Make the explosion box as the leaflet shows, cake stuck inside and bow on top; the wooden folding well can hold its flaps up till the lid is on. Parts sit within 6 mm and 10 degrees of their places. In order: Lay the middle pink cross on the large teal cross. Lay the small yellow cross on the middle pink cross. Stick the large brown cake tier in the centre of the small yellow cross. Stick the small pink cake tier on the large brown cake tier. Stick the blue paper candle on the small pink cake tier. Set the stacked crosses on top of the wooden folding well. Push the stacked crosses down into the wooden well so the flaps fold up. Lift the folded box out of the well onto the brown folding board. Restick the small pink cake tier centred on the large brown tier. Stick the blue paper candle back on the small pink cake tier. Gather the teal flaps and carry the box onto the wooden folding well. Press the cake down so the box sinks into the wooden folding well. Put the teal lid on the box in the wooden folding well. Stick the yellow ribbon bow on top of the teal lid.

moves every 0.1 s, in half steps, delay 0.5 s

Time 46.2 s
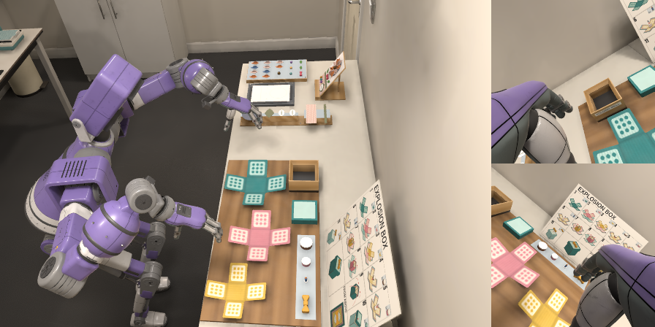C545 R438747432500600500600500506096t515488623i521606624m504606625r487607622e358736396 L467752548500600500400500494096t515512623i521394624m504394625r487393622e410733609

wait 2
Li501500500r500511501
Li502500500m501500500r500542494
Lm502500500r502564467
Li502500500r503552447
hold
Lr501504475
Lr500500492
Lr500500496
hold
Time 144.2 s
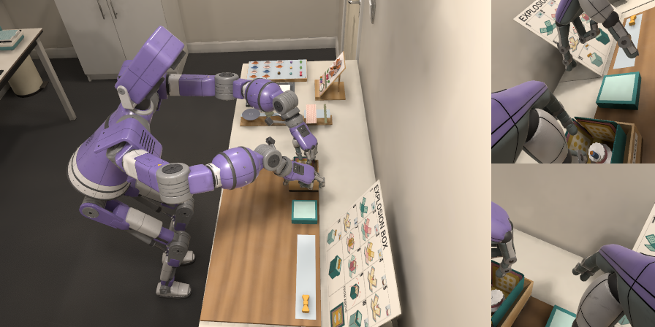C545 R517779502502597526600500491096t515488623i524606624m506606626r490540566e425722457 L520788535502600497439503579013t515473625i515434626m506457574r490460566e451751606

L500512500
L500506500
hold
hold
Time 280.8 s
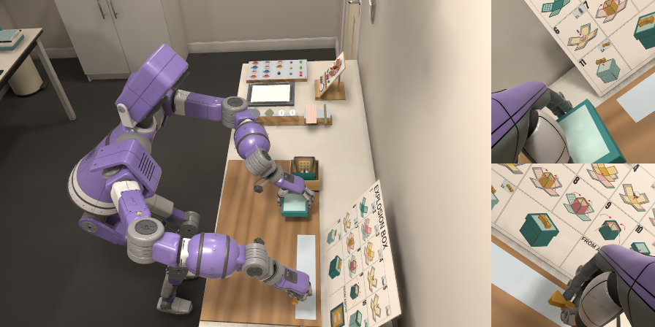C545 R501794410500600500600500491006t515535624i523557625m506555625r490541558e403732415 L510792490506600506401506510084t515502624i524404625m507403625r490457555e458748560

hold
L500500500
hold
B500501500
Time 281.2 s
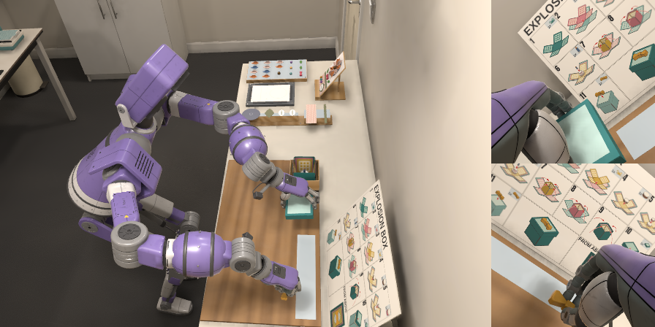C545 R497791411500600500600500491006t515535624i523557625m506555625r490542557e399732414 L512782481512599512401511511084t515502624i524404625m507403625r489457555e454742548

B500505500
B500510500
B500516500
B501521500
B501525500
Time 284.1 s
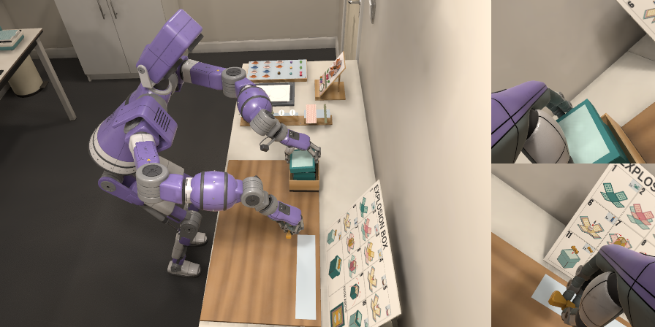C545 R503791463500600500600500490006t515535623i523557625m506556625r490543556e405732467 L518784532514598511401513511084t515502624i524404625m507403625r489457555e460743601

L506502506496500505500
L507508508493500511500
L507510508489500516500e506500513
L505510504486500515500e508492516
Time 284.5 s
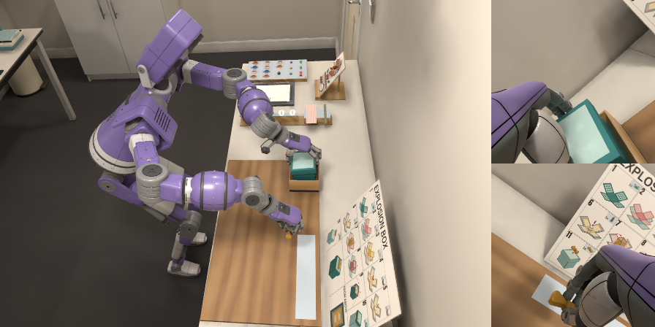C545 R503791464500600500600501490006t515535624i523557625m506556625r490543556e405732467 L520785534514598511401513510084t515502624i524404625m507404625r489457555e460744602

L504510502488500512500
L500516500492500507500
L495520496
L495522496
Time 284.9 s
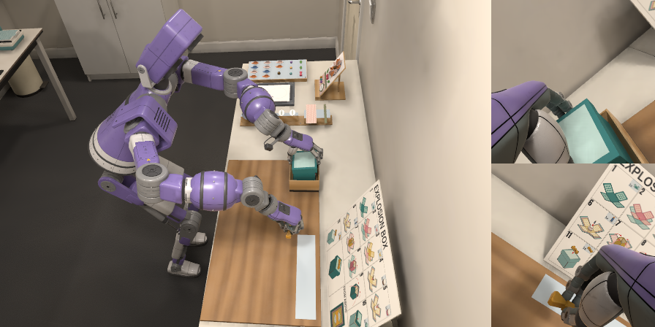C545 R503791464500600500600500490006t515535623i524556625m507556625r490543556e405732467 L521787535507600506401506510084t515502624i524404625m507404625r489457555e461744604

L499520498
L500512500
hold
hold
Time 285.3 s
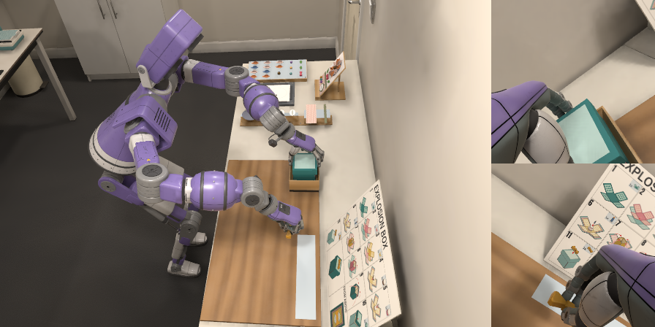C545 R503791464500600500600500490006t515535623i524556625m507556625r490543556e405732467 L520790535501600500400501509084t515502624i524404625m507404625r489457555e462745606

L500502500t500491501i499505501m500504500
L500498500t500497500i500502500m500501500
Lt500501500i500499500m500499500
L500498500t500501500i500499500m500499500
L500498500t500501500i500498500m500498500
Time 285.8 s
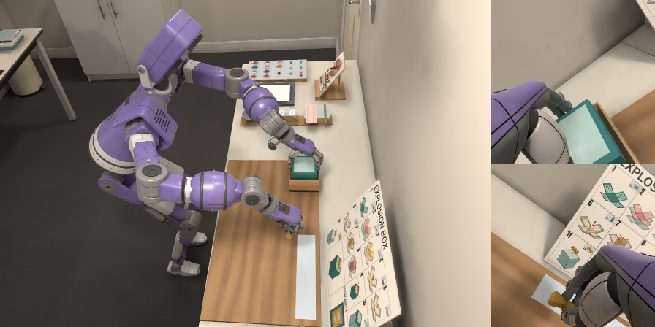C545 R503791464500600500600500490006t515535623i524556625m507556625r490543556e405732467 L520792534501600500400501510084t515503624i524404625m507404625r489457555e462746606

R501500502 L500496500t500502500i500498500m500498500
R503498512 Lt500505500i500495500m500495500r500501502
R508496528 L500494500t500507499i500493499m500492500r500501505
R514492555500498500500 L500480500r501502508
R519490577 L501466506r501502507
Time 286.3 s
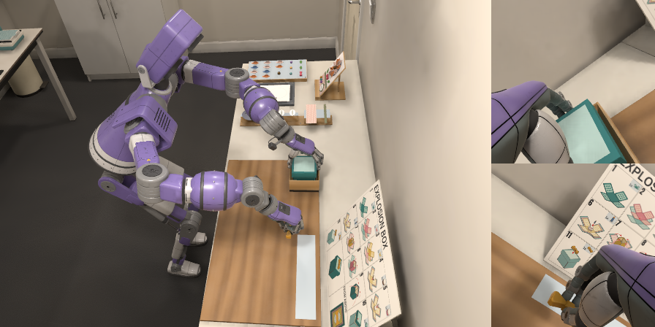C545 R503791464499600500600501490006t515535623i524556625m507556625r490543556e405732467 L520792534501600500400501510088t515505624i524402625m507402625r489457555e462746606

R523488596500498500500t502510497 L502464527r500501505
R526488606 L506468552501500502500r500500503e520474556
R527486607500498500500 L509474581r500500502e526476585
R527486607 L510476599e523484605
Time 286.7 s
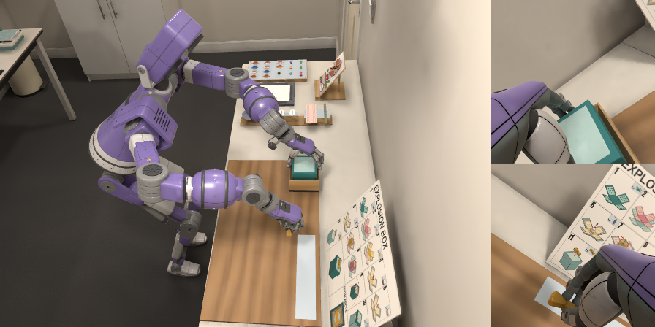C545 R504790468499600500600501490006t515535623i524556625m507556625r490543556e407730468 L520791534501600500400501510096t515511623i524395625m507396625r489458558e462745605

R526486606500498500500e550480533 L508482607e520494607
R527486607 L510478610e509494609
R526488606502498499500 L509480609499500503500e503496601
R525486604502496499500 L510480606e496494594
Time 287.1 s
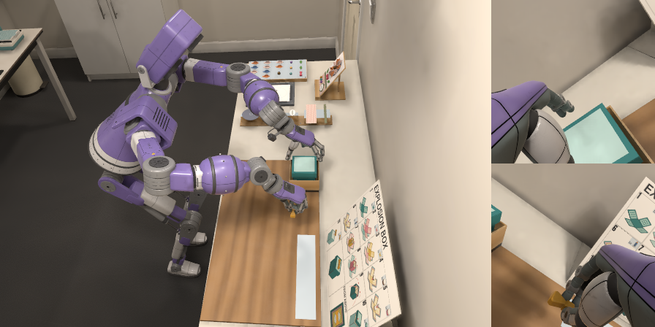C545 R509788488499600500600501492006t516535624i524556625m507556625r490543556e415725472 L521783542501600501400501510096t515512623i524395625m507393625r490460565e466741617

R523488596 L509482600e490496588
R522488587500498500500 L510482590e488496573
R516496565 L508488568e488498554
R509498539e520500521 L503492540
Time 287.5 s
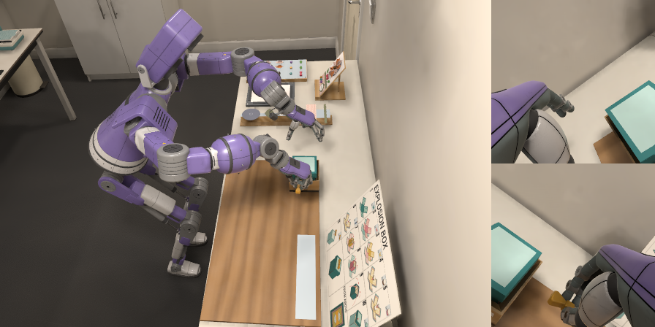C545 R515785511500600500600500493006t516535624i524556625m507556625r490543556e426720481 L523779565501600500400501510096t515512623i524395625m507393625r490460566e468739640

R504502514e510512505 L501498518
Re501508497
hold
R500500500
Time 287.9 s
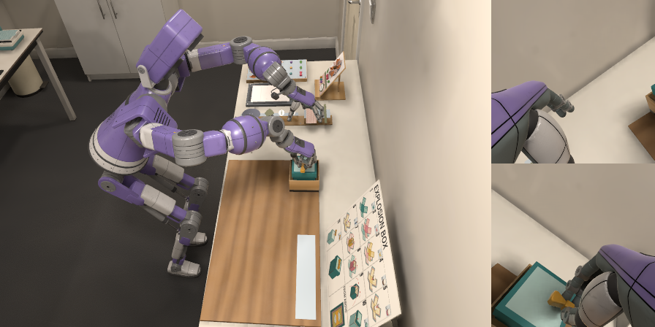C545 R520782531499600500600501495006t516535624i524556625m507556625r490543556e436717491 L525775586501600500400501510096t515512623i524395625m507393625r490460566e466739656

hold
hold
hold
hold
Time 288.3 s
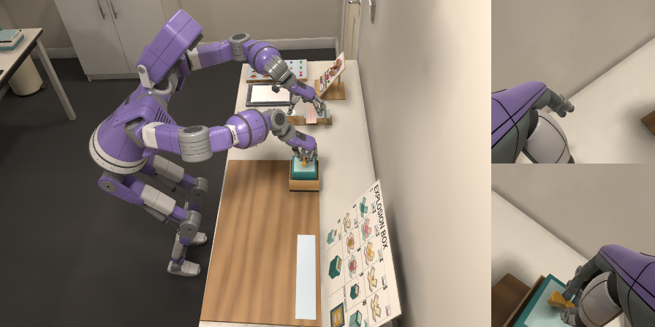C545 R520783534499600500600501495006t516535624i524556625m507556625r490543556e437718491 L525774589500600500400500510096t515512623i524395625m507393625r490460566e465739658

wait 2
R500508500
R502516499
R500518500
R500516500
R500516500i498494498m499496499
R500514500
R500510500
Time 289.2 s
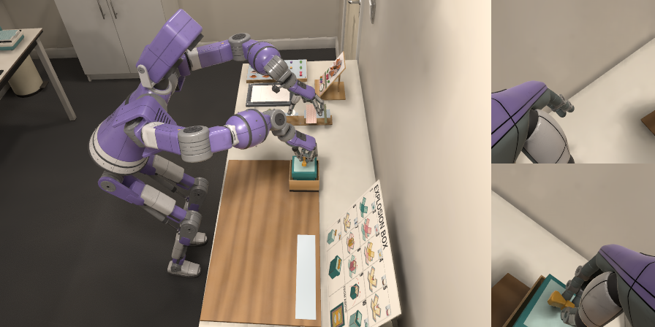C545 R521784534500600500600500495006t516535624i524556625m507556625r490543556e437719491 L525774589500600500400500510096t515512623i524395625m507393625r490460566e465739658

hold
hold
hold
hold
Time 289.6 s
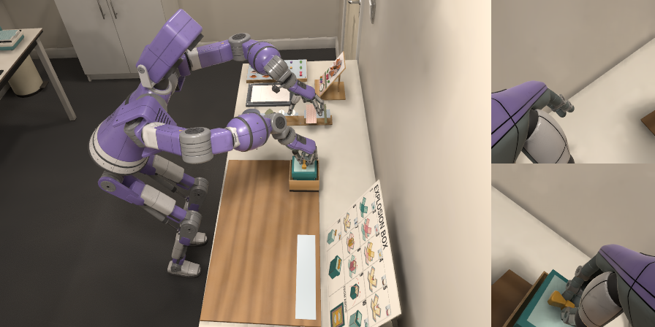C545 R521787534500600500600500495006t516535624i523556625m506555625r490543556e437720491 L525774589500600500400500510096t515512623i524395625m507393625r490460566e465739658

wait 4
R500504500t501506498i500497499m500498499
R500502500t500502500i500499500m500499500
R500500500t500499500i500501500m500501500
Rt500499500i500502500m500502500
Rt500499500i500502500m500503500
R500500500t500498500i500503500m500503500
R502498499t500493500i500508500m500509500r500499502
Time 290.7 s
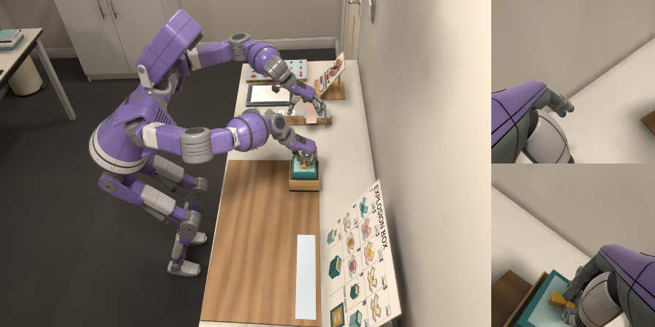C545 R521787535500600500600500495006t515534624i523556625m506555626r490543556e438720492 L525774589500600500400500510096t515512623i524395625m507393625r490460566e465739658

R502494499t500487500i500513500m500514500r500499505
R500482500t500490500r500498508
R497468495t500496500m500507500r500498506
R490460476r500499505
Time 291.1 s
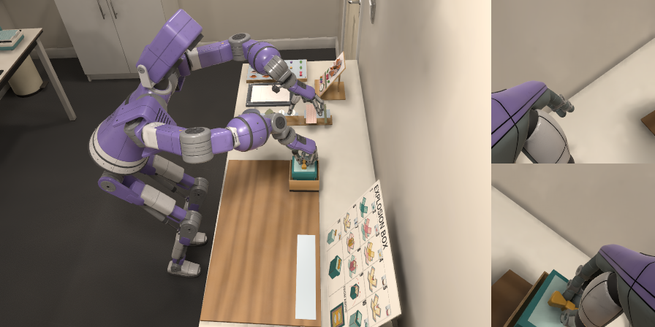C545 R521787535499600500600501495011t515532624i523558625m506558626r490543556e438719492 L525774589500600500400500510096t515512623i524395625m507393625r490460566e465739658

R483456452
R474458427r500500502
R469462409
R468468407
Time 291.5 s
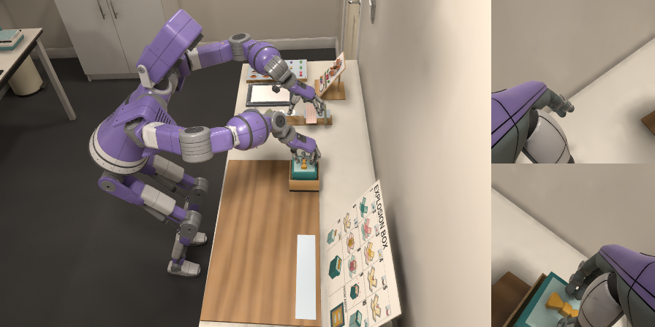C545 R521783534500600500600500495035t515521624i523571625m506571626r490540563e437718491 L526775589500600500400500510096t515512623i524395625m507393625r490460566e465739658

R471472413
R479480438
R486486462e477512481
R494494483
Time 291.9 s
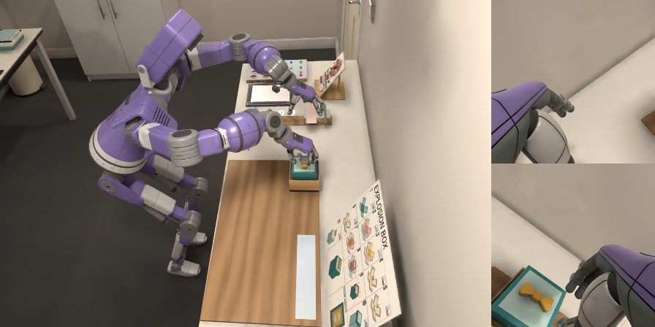C545 R516774520500600500600500495034t515522624i523571625m506572626r490540566e427716483 L525775589500600500400500510096t515512623i524395625m507393625r490460566e465739658

hold
hold
hold
hold
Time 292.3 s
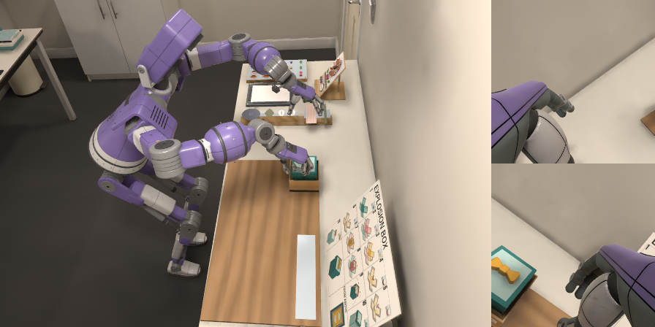C545 R511769506500600500600500495034t515522624i523571625m506572626r490540566e418718476 L525774589500600500400500510096t515512623i524395625m507393625r490460566e465739658

hold
hold
hold
hold
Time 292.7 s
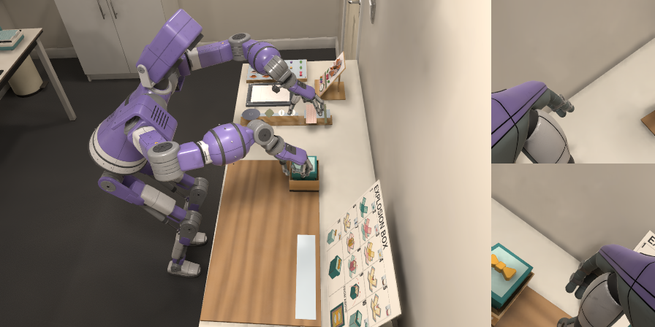C545 R510769505500600500600500495034t515522624i523571625m506572626r490540566e417719476 L525775589500600500400500510096t515512623i524395625m507393625r490460566e465739658

hold
hold
hold
hold
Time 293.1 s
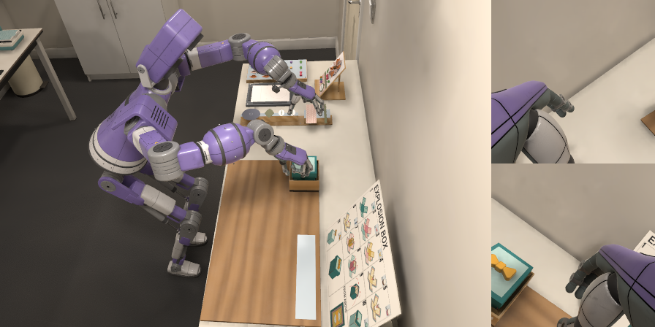C545 R510769505500600500600500495034t515522624i523571625m506572626r490540566e417719476 L525775589500600500400500510096t515512623i524395625m507393625r490460566e465739658

hold
hold
hold
hold
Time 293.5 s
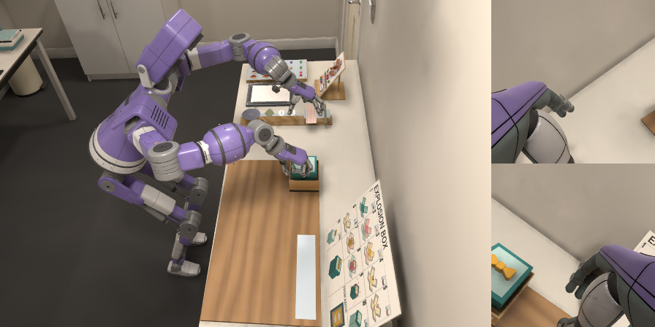C545 R510769505500600500600500495034t515522624i523571625m506572626r490540566e417719476 L525775589500600500400500510096t515512623i524395625m507393625r490460566e465739658

done
